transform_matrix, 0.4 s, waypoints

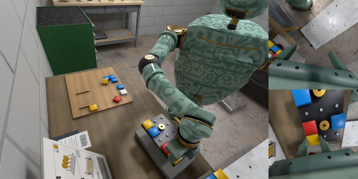R 605 -64 119, 0 0 -100, -84 54 0, 37. L 505 356 258, 0 0 -100, 0 100 0, 110. Base. Camera 882 -148 625, -70 -25 -67, -40 91 7
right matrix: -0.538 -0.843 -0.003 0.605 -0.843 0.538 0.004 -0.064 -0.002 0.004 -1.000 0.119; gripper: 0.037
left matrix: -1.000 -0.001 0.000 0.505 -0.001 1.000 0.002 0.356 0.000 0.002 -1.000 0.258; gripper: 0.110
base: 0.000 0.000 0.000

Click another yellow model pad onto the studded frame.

right matrix: -0.535 -0.845 -0.002 0.605 -0.845 0.535 0.008 -0.064 -0.005 0.006 -1.000 0.105; gripper: 0.027
left matrix: -1.000 -0.001 0.000 0.506 -0.001 1.000 0.000 0.355 0.000 0.000 -1.000 0.257
